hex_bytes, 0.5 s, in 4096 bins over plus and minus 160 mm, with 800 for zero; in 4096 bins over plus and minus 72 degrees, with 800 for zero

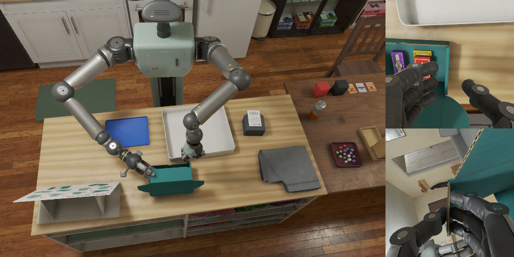R -135 1354 509, 84 15 -52, -1 96 26, 0, tips 0 -9 145, 23 8 146, 0 6 146, -23 5 145. L 59 1375 614, 1 100 -1, 100 -1 7, 31, tips 0 25 145, 23 -23 146, 0 -24 147, -23 -24 147. Base. Camera 1584, 4 87 49, 100 -4 0

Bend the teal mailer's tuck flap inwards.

8218B48169577FE644FFF80080080080080080080080080080080C80A800800800800800800C08800800800800800800800800800800800800800800800
